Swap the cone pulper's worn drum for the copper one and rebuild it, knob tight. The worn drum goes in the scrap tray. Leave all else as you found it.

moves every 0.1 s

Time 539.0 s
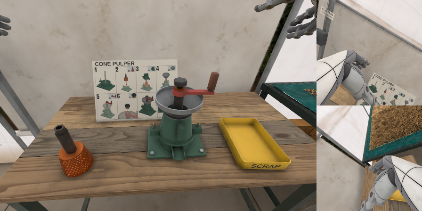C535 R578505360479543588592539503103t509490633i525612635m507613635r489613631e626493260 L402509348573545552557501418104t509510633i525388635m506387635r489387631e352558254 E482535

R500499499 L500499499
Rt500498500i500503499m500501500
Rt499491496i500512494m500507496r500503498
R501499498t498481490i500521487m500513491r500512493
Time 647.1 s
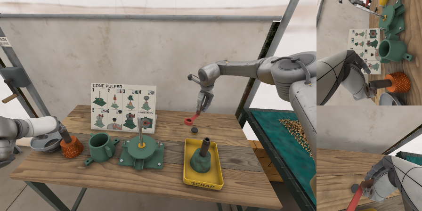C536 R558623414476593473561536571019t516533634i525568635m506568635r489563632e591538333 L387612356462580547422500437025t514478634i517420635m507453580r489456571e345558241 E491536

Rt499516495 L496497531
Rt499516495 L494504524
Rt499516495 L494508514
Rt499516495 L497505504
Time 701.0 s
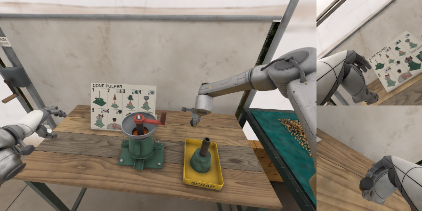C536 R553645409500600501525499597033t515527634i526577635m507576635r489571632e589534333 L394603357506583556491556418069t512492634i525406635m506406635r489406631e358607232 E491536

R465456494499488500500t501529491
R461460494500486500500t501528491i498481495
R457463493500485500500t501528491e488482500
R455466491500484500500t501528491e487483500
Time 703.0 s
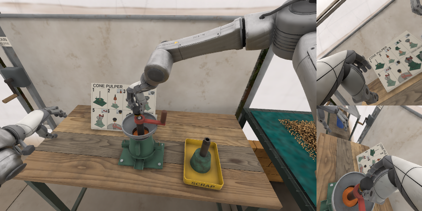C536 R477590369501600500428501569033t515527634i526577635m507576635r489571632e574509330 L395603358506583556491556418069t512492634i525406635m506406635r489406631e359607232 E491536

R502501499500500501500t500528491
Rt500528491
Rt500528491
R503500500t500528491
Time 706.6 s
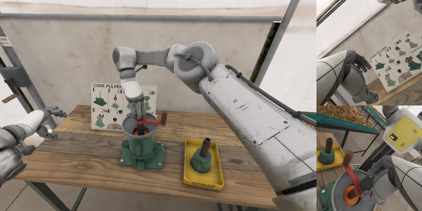C536 R478595369500600501527501404033t514526634i526575635m507575635r489571632e526533335 L395603358506583556491556418069t512492634i525406635m506406635r489406631e360607232 E491536

R504501499499557501500t500528492
R504501498499557501500t500530491
R504501498499557501500t500531490i497483495e559487505
R504501498499557501500t500531490
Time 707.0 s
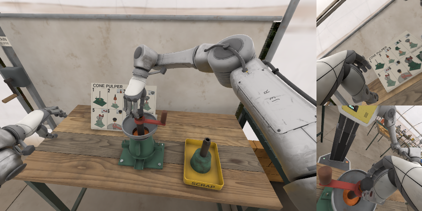C536 R478595369500600501449501414033t515526634i525575635m507575635r489571632e548530338 L395603357506583556491556418069t512492634i525406635m506406635r489406631e359607232 E491536

R504501498499557501500t500531490i498482495
R503501497500557501500t501533489i498481495m500492497
R503501497500549501500t500520494i499488497m500495498
R503500497500529501500t500503500i499498500m500499500
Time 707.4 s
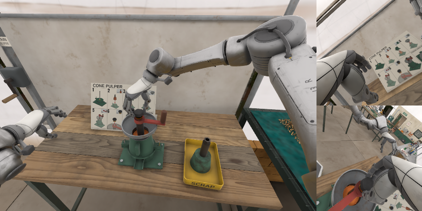C536 R478595369500600500405501469033t515526634i525576635m506576635r489571632e568520335 L395603358506583556491556418069t512492634i525406635m506406635r489406631e359607232 E491536

Rt500499500i499500500m500500501r500501500
Rt500499500i499500500m501500500
Rt500499500m500501500r500502500
Ri500501500r500502500
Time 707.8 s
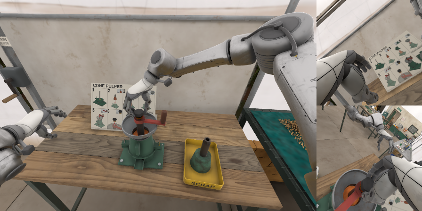C536 R478595369500600500404500473038t514523634i524577635m507578635r489572632e570519334 L395603358506583556491556418069t512492634i525406635m506406635r489406631e359607232 E491536

Rt499497500i501504500m500504500r500504500
Rt499493500i501509500m500508500r500510500
Ri501509500m500509500r500512500
Ri500505500m500505500
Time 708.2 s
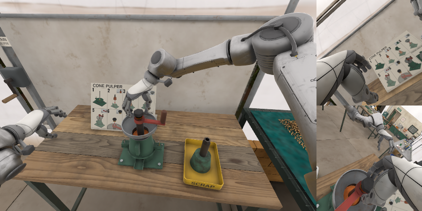C536 R478595369500600500404500473053t513517634i525586635m506586636r489583632e570519334 L395603358506583556491556418069t512492634i525406635m506406635r489406631e359607232 E491536

Ri499500500m500501500
R501499499500495500500i500498500m500499500
R501499499500476500500
R501500499500456500500m500499500
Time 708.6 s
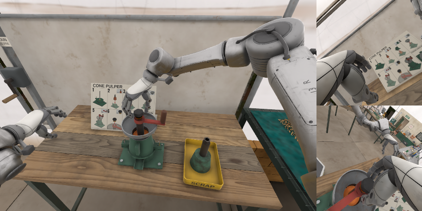C536 R478595369500600500412500452053t513516634i525585635m506586636r489585632e568521336 L394603358506583556491556418069t512492634i525406635m506406635r489406631e358607232 E491536

R501501499500445500500e447529512
R500500499500443500500
R500499498500443500500
R501499497500442499500
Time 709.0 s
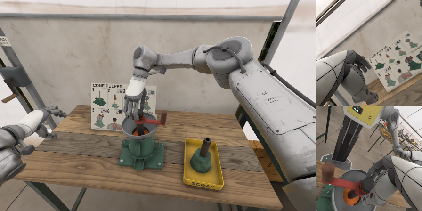C536 R478595369498600500474500403053t513516634i525585635m506585636r489585632e547531338 L395603357506583555491556418069t512492634i525406635m506406635r489406631e359607232 E491536

R501499497500443498500
R501499498501443498500
R501499498501443499500
R502498497501443499500e463486486
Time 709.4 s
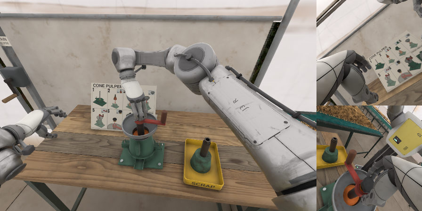C536 R478595369498600500552501415053t513516634i525585635m506585636r489585632e526534335 L395603357506583556491556418069t512492634i525406635m506406635r489406631e359607232 E491536

R502498497501443499500
R502498498501443498500
R502499498501443499500
R502499499501443499500
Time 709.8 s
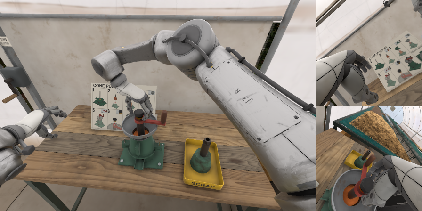C536 R478595369499600500595501469053t513516634i525585635m506585636r489585632e521521330 L395603358506583556491556418069t512492634i525406635m506406635r489406631e359607232 E491536

R502498499501442499500e508463489
R502498499500443499500
R502498498500443500500
R502499499500444500500
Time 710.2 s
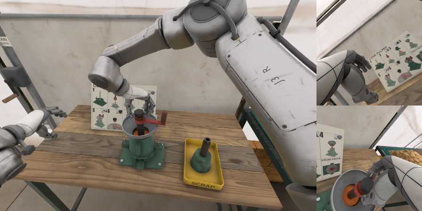C536 R478595369500600499581500558053t513516634i525585635m506585636r489585632e528507326 L395603358506583556491556418069t512492634i525406635m506406635r489406631e359607232 E491536

R501499499501444501500e533477497
R501498499501444501500
R501498498500444501500
R502499498500444500500
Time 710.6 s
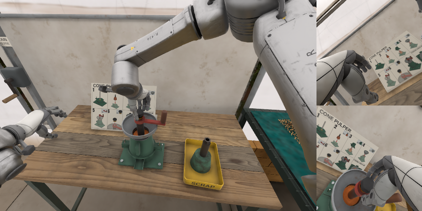C536 R478595369500600500514500599053t513516634i525585635m506585636r489585632e544499326 L395603358507583556491556418069t512492634i525406635m506406635r489406631e359607232 E491536

R503500499500444501500e555507507
R502499499500445501500
R502499499500450501500
R502500500499454501500
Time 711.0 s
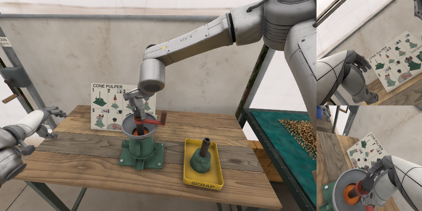C536 R478595369502600500442501581053t513516634i525585635m506585636r489585632e565503329 L395603358506583556491556418069t512492634i525406635m506406635r489406631e359607232 E491536

R502499501499466502500t501504500i500496500m500496500r500496500
R502499502500484502500t501507500i500493500m500493500r500493500
Rt502510500i500490500m500490500r500490500
R500499498499502501500t502510500i500495500m500495500r500494500
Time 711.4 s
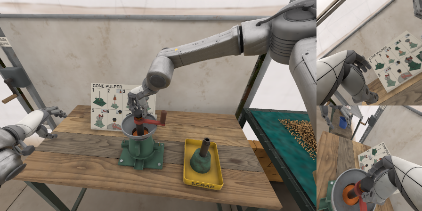C536 R478595369500600500425500567037t514524634i525578636m506577636r489577632e574511331 L394603358506583556491556418069t512492634i525406635m506406635r489406631e359607232 E491536

R501499498499503501500t501503500i499500500m500494500r500494500
R502499498500504501500t500505499i499495499m500497499r500495500
R501500498500513500500t502522493i499485496m500492497
R501500498499528500500t504537486i498476493m500487495
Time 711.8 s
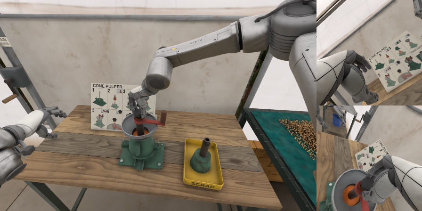C536 R478595369500600500435500576034t515527634i525577635m506577635r489571632e572509330 L394603358506583556491556418069t512492634i525406635m506406635r489406631e358607232 E491536

R501499498500541500500t504541483i498474492m500485495e455469490
R501499498500550499500t504541483i497473492m499484495r500499500
R500499499500555499500t504540483r500498500
R501499500500556499500t504538485i496474492e440494494
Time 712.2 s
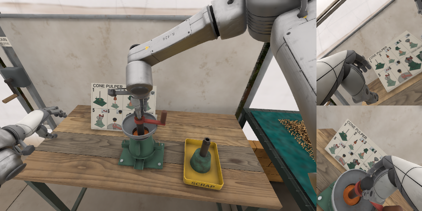C536 R478595369499600499500501600032t515527634i526576636m506576635r489570632e554499327 L395603358506583556491556418069t512492634i525406635m506406635r489406631e359607232 E491536

R501499500500557499500t503534487i497478493m500487496
R502499500500557499500t502529490i497482495m501490497
R502499499500557499500t502524493i497485496m501492497
R502500499500557499500t501520495i498487497m501493498
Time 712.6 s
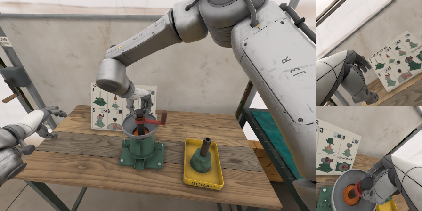C536 R478595369499600500572501569033t515526634i525576636m506575636r489569632e534501325 L395603358506583556491556418069t512492634i525406635m506406635r489406631e359607232 E491536

R502500499500557499500t501518495i498489497m500494498
R502500499500557500500t501517496i498490498
R502500499500557500500t501519495i498489497e474538507
R503499499500557500500t502526492i498485496m500492497
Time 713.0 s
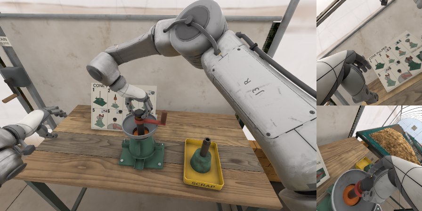C536 R478595369499600500600501495034t514525634i525575635m506575635r489569632e522513327 L395603358506583556491556418069t512492634i525406635m506406635r489406631e359607232 E491536

R502499499500556500500t502530490i498484495m500491497
R503500499499556500500t503531490i498483495
R503500499499557500500t502531490i498482495
R503499499500557500500t502532489m500490497
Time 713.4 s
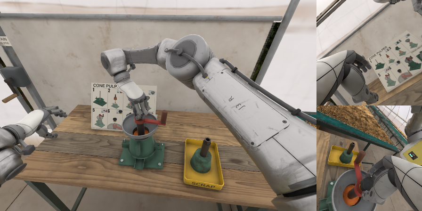C536 R478595369500600500566500425033t515526634i526575635m506575635r489569632e521529332 L395603358506583556491556418069t512492634i525406635m506406635r489406631e359607232 E491536

R504500498500557500500t502531490
R504500498499557501500t502529490i497483495m500491497e532511513
R504500498499557501500t502528491e543501512
R504500498500557501500t502527492i498485496
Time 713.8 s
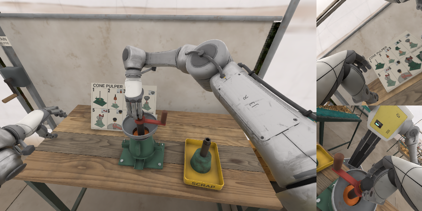C536 R478595369500600501492501400033t514526634i525575635m506575635r489569632e534532337 L395603357506583556491556418069t512492634i525406635m506406635r489406631e359607232 E491536

R504499498500557501500t502526492m501492497
R504499498499557501500t501526492
R503500498499557501500t501526492
R503499498499557501500t501526492e552476491
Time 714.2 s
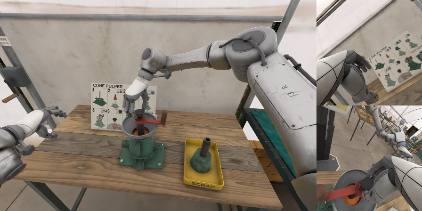C536 R478595369501600501422501437033t515526634i526575635m507575635r489569632e558526337 L395603357506583556491556418069t512492634i525406635m506406635r489406631e359607231 E491536

R503499497500553502500t501520494i498489497m500494498
R503499497500535502500t500507499i499496500m500498500
R503499497500515501500t500499500i499500500m499500500
Ri500500499m500500499r500501500
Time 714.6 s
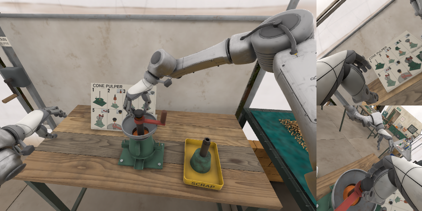C536 R478595369500600500403500474036t514524634i526577636m506577636r489569632e569517334 L394603357506583556491556418069t512492634i525406635m506406635r489406631e359607232 E491536

Rt500499500i500500499r500502500
Ri500501500m501501500
Rt500497500i500503500m501502500r500504500
Rt499494500i500507500m500506500r500508500
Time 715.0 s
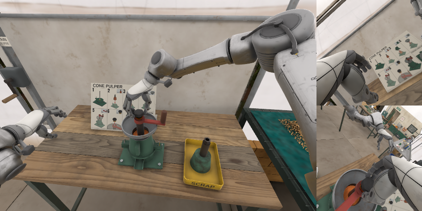C536 R478595369500600500403500474040t514522634i526579635m507579635r489573632e570517334 L395603358506583556491556418069t512492634i525406635m506406635r489406631e359607232 E491536

Rt499492500i500508500m500509500r500513500
Rt499495500i499505500m500507500r500511500
Rm500502500
hold
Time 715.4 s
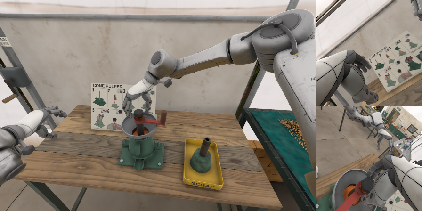C536 R478595369500600500403500474053t513516634i525585635m507586635r489585632e570517334 L395603358506583556491556418069t512492634i525406635m506406635r489406631e359607232 E491536

R501499499500484500500
R501499499500462500500
R501500499500448500500
R500500499500444500500
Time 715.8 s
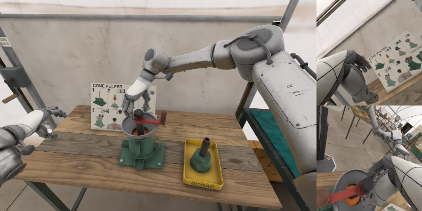C536 R478595369500600501424500435053t513516634i525585635m507586635r489585632e560525337 L394603358506583556491556418069t512492634i525406635m506406635r489406631e358607232 E491536

R500500498500443500500
R501499497500442499500
R501498497500442499500
R501498497500443498500
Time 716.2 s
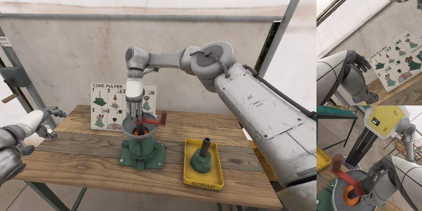C536 R478596369498600500505500400053t513516634i525585635m507586635r489585632e537533338 L395603357506583556491556418069t512492634i525406635m506406635r489406631e359607232 E491536

R501498497501443498500
R501498498501443499500e457493485
R502498498501443499500
R502498498501443499500
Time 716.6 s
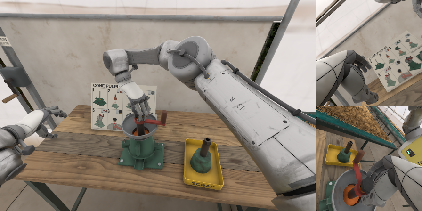C536 R478596369498600500576501435053t513516634i525585635m507586635r489585632e522530332 L395603357506583556491556418069t512492634i525406635m506406635r489406631e359607232 E491536

R502498498501443499500
R503498498501443499500e496465488
R503498499501443499500
R502498498501443499500
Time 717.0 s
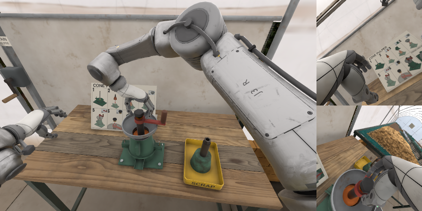C536 R478595369499600500599501511053t513516634i525585635m507586635r489585632e522514328 L395603358506583556491556418069t512492634i525406635m506406635r489406631e359607232 E491536

R501498498501444500500
R501498499500443500500e524470494
R502498499500443500500
R502498499501444500500
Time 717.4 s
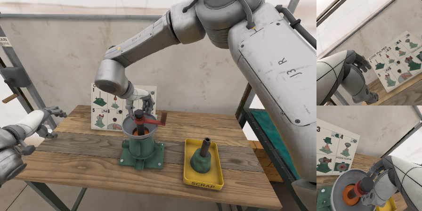C536 R478596369500600499560500580053t513516634i525585635m507586635r489585632e532502325 L395603358506583556491556418069t512492634i525406635m506406635r489406631e359607232 E491536

R501499498501444501500
R501499499500444501500
R502499499500444501500e553502505
R503499499500444501500
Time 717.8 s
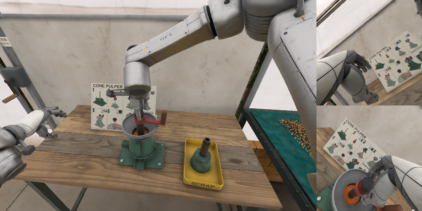C536 R478595369501600500483500598053t513516634i525585635m507586635r489585632e552498326 L395603358506583556491556418069t512492634i525406635m506406635r489406631e359607232 E491536

R502499498500448501500
R502499499500453501500
R502499500500460501500t501503500i500498500m500498500r500498500
R502499502500477502500t501507500i500495500m500494500r500494500
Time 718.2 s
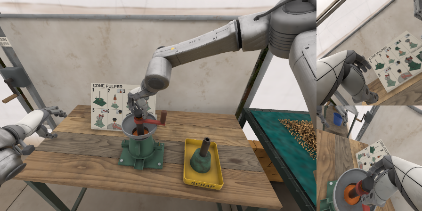C536 R478595369501600501427500569050t513518634i525584635m507584635r489584632e571508330 L394603358506583556491556418069t512492634i525406635m506406635r489406631e359607232 E491536

R502499501499493502500t502509500i500491500m500491500r500491500
R501499499499501501500t502511500i500490500m500490500r500489500
Rt500503500i500498500m500499500r500496500
R501500498499504500500t501515496i499492498m500496498
